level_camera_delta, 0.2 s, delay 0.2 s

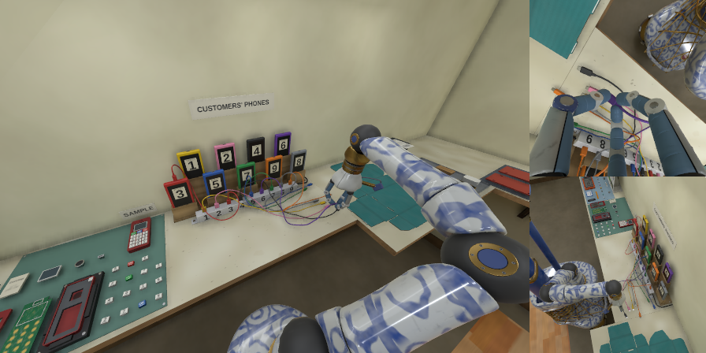R 256 440 463, -7 100 3, -82 -4 -58, 10, tips 0 -20 146, 7 3 145, -11 5 144. Base. Head -26 35. Camera 516, 0 57 82, 100 0 0

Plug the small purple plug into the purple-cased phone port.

R471411532519545518490t500513494i482491488m514493492 B500500500
